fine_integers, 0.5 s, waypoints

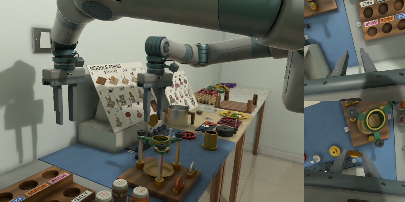R 545 3 183, 0 0 -100, 44 90 0, 47. L 753 228 194, 0 0 -100, 12 99 0, 38. Base. Camera 151 808 449, 44 -87 -22, -89 -46 5
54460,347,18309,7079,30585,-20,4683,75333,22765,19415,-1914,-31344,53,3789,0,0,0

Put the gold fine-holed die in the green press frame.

50123,7268,18464,9988,29838,-65,2987,75330,22835,19375,-1913,-31344,34,3789,-97,72,2
